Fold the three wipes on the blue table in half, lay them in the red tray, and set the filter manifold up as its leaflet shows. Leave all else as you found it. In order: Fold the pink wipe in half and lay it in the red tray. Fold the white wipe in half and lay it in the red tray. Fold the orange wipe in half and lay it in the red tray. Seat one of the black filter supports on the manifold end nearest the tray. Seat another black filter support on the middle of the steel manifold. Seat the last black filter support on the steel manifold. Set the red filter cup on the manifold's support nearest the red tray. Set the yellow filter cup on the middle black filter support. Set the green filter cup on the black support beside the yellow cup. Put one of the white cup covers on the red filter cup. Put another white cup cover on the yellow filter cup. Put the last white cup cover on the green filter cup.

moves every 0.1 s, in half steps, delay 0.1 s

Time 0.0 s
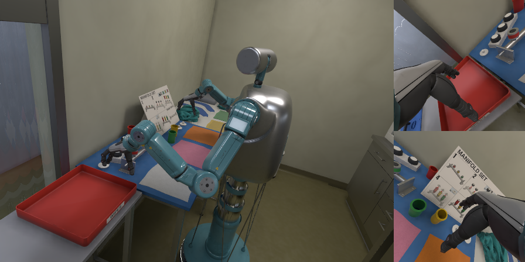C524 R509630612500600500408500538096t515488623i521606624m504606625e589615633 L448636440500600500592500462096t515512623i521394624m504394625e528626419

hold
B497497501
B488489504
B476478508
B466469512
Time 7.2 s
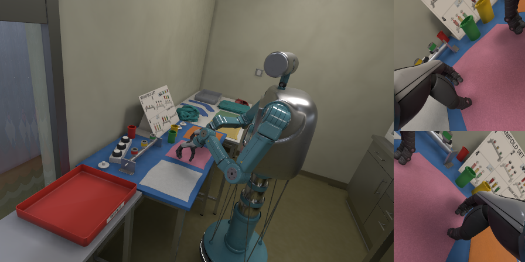C524 R535677586499600500407499537042t515517624i521570625m504578626e615635624 L516676540500600500593501463045t515484625i521425626m504424625e574644468

Rt500505500i500495500 Lt500495500i500502499m500505500
Rt500505500i500495500 Lt500495500m500505500
Rt500505500i500495500m500500501 Lt500495500m500505500
Rt500506500i500495500m500501501 Lt500494500m500505500
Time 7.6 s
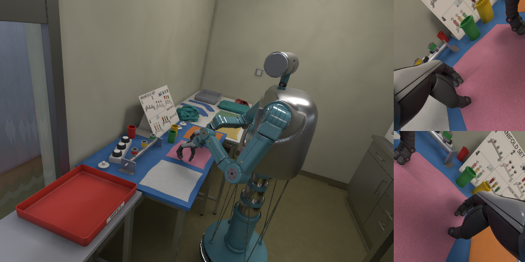C524 R535677586500600500407500537037t515519625i521564625m504578625e615635624 L517676540500600500593500463039t515481625i521427625m504428626e574644468

Ri500495500 Lt500493499m500501499
Rt500502500i500495500 Lt500493499
Ri500495500 Lt500496499
Ri500494500 Lt501488497i500506499m500505499
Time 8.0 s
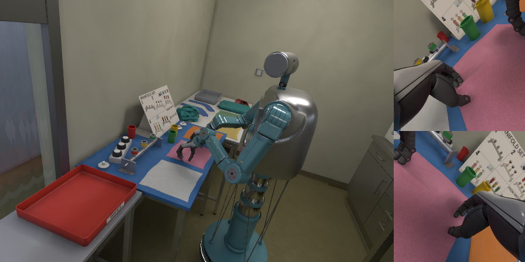C524 R535676586500600500407500537034t515520625i521559626m504579625e615635624 L517676540500600500593500463035t515478625i521427625m504429625e574644468

Ri500494500 Lt502476493i499514497m500509498
Ri500493499 Lt503467489i499520495m500512497
Ri500492499 Li499517495m500510497
Rt500502499i500492498 Lt501486494i500512496m500508498
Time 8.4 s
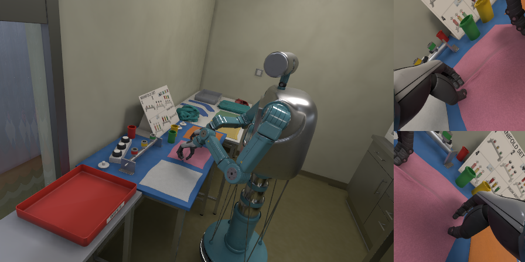C524 R535676586500600500407500537032t515519625i521554626m504579625e615635624 L517677540500600500593500463000t517455618i520440622m504438623e574644468

Rt500505499i500498499m500499500 Lt502488495i500512496m500506499
Rt501516497i499494497m500494499 Lt502487495m500506499
Rt502527493i498488494m500490498 Lt502486494i500514495m500507498
Rt503532489i498483491m500488497 Lt501485493i499515495m501507498
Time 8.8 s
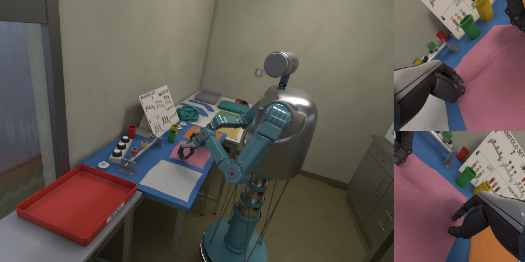C524 R535677586500600500407500537015t515531623i520545623m504576625e615635624 L517677540500600500593500463000t517454619i521439623m504441623e574644468

Rt503526490i499484492m500489498 Lt501485493i499516495m501508498
Rt503525490i499482491
Ri498481490m500495499 Lt502483492i500517494m500507497
Rt505521491i498481489m500496499 Lt502482492i500518493m500508497
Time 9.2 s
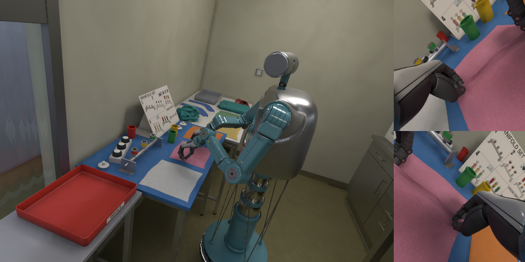C524 R535677586500600500407500537000t513542620i520543623m504565623e615636624 L517677540500600500593500463000t517455620i520440624m505443624e574644468

Rt506517493i498484491m500496499
Rt507515494 Lt501481491
Rt507515494m500496500 Li498519493m500509496
Rt507516493m500495499 Lt501481491
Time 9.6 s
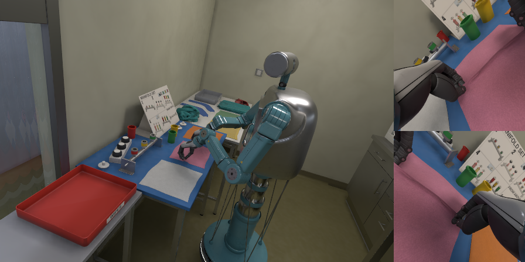C524 R535677586500600500407500537000t510547619i520539621m504563623e615636624 L517677540500600500593500463000t518455620i521440625m504444624e574644468

Lt501480490i498519492
Rm500495499 Li499519492
Rt508516493 Lt502479490m501509496
hold
Li498520492
Rm501494498
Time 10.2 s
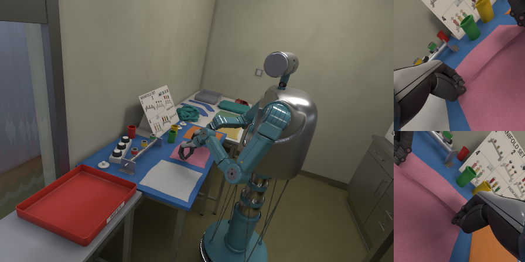C524 R535677586500600500407500537000t510548619i520539621m504563623e615636624 L517677540500600500593500463000t518455621i522440625m505445625e574644468

Rt508516492
Lt502478489
Li500521491
Lm500509495
hold
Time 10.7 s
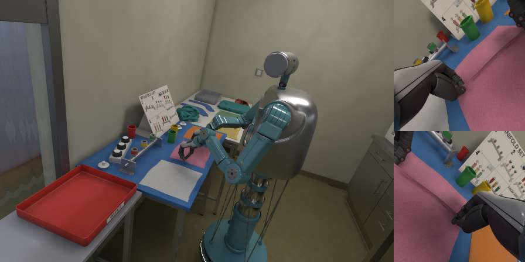C524 R535677586500600500407500537000t511548619i520539621m504563623e615635624 L517676540500600500593500463000t518455621i522440625m505445625e574644468

hold
hold
hold
R500496500 L502500501
R500490500 L502494501
